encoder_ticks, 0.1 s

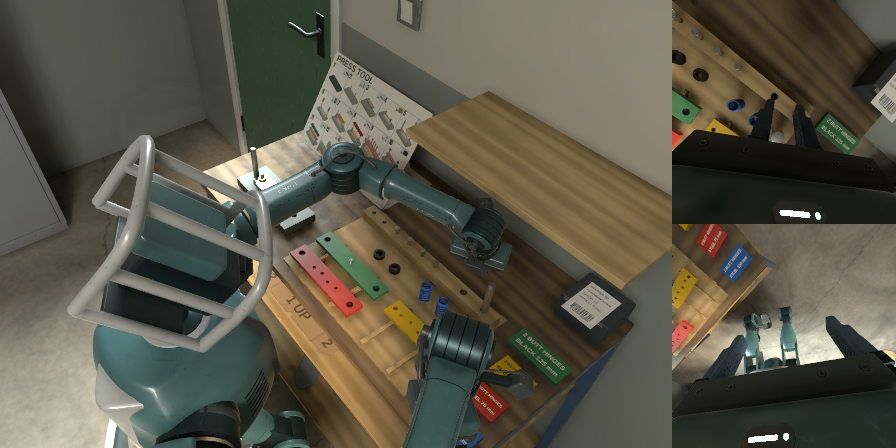R joints 140 43 -109 105 -51 98 -121, 375 -181 337, 0 0 -100, 0 -100 0, 110. L joints 101 27 -101 73 -102 92 -81, 606 228 164, 23 33 -91, 82 -57 0, 27. Torso joints 337. Base. Camera 194 -481 1055, 10 70 -71, 99 -14 0
3646,2535,810,3245,1465,3159,669,110,3199,2358,900,2874,883,3091,1131,27,337,0,0,2048

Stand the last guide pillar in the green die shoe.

3645,2535,810,3245,1465,3159,669,110,3185,2284,904,2773,884,3077,1091,27,337,0,0,2048
